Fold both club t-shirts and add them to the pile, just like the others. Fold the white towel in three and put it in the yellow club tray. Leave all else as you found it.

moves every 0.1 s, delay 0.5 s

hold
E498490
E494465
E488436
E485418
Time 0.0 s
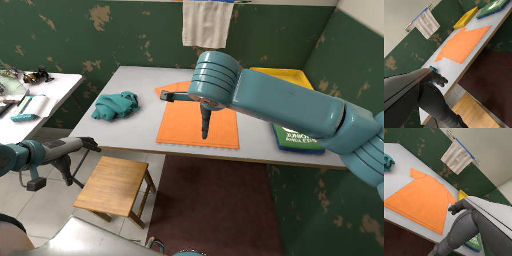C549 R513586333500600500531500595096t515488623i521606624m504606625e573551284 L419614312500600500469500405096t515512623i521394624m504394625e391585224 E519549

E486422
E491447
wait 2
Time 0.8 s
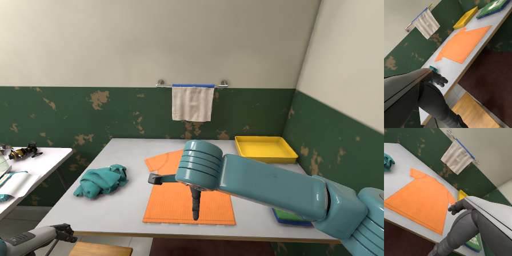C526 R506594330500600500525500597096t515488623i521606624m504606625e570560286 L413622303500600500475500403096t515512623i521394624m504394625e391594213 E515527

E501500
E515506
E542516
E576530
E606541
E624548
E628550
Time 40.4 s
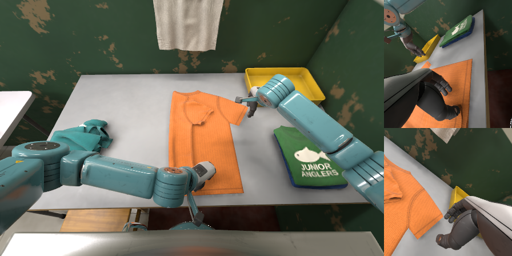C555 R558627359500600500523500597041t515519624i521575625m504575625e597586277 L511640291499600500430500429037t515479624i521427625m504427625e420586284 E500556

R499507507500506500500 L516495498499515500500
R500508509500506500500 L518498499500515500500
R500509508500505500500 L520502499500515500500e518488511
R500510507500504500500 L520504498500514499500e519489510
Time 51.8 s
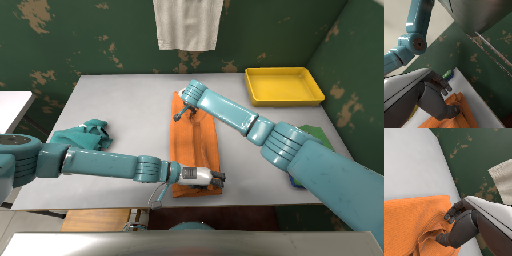C555 R499637369524596515454498589037t515521625i521573625m504573626e553581293 L517639288552586500414552497037t515479624i521427625m504427625e408579284 E500556

R500497500 L500499500
R499497499 L500498500
R500498500
R500498500
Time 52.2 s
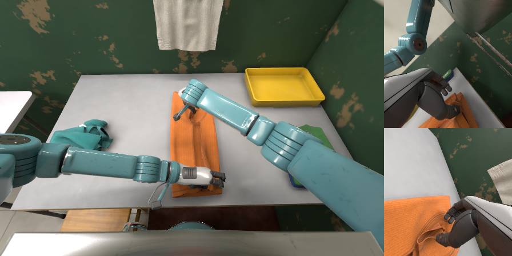C555 R499636369524596515454498589037t515521625i521573625m504573626e553581293 L517639288552586500414552497037t515479624i521427625m504427625e408579284 E500556

R501498500500501501500 L500500500500500502500
R502497500500502502500 L501500500500500503500
R504497500499502503500e508499502 L502500500500499505500
R505496500499502504500 L502500500500499506500
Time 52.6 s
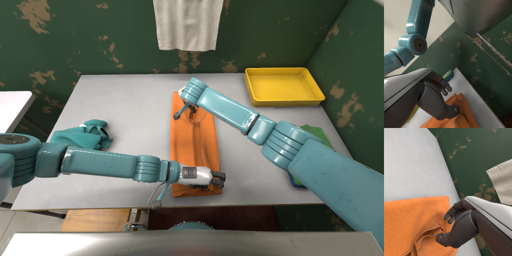C555 R499635369524596515454498589037t515521625i521573625m504573626e554580293 L517638288552586500414552497037t515479624i521427625m504427625e408579284 E500556

R507495500499503505500 L502500500499499507500
R507495499499504506500 L502500500499498509500
R510496500499505507500 L502500500499497511500
R512497500499505507500 L503500500499497511500
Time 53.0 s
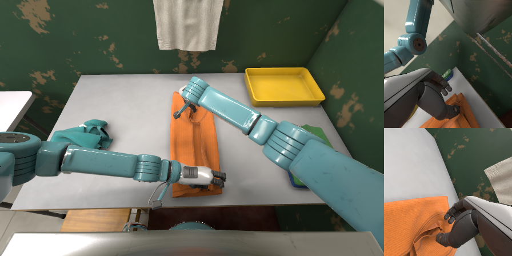C555 R500634369522597514455497589037t515521625i521573625m504573626e554581293 L518639288549587500413549496037t515479624i521427625m504427625e408578285 E500556

R515499499499505506500 L504500501500497512500
R518501498499505506500 L504500501500496512500
R521503498499505506500 L504500500499496512500
R521504498499505505500 L504501501499496512500
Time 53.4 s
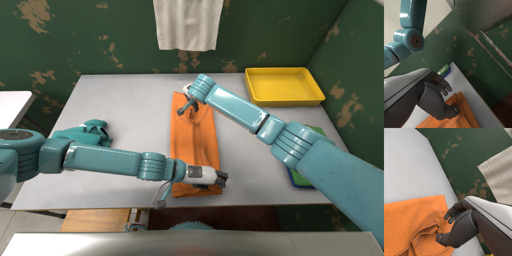C555 R503631369514598511461495592037t515521625i521573625m504573626e561581293 L518639288536593500407536493037t515479624i521427625m504427625e411578287 E500556

R518507499499504504500 L503501502499495511500
R511512500499503504500 L500502501499494510500
R504514500 L495502500499494509500
R499514499500500501500 L489501501500495506500e500497502
